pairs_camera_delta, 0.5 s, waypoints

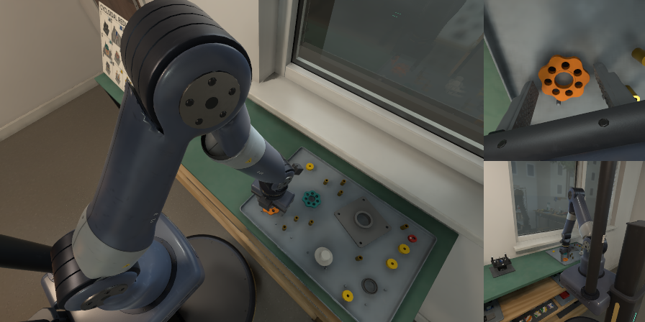R 90 137 698, 7 51 85, 81 47 -35, 70. Base. Camera 691, -7 -51 -86

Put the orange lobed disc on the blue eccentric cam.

position x=+0 y=+0 z=+0 rotation rx=+0.0 ry=-0.1 rz=-0.3 grip=-52 | base forward=+0 left=-1 turn_left=+0.0
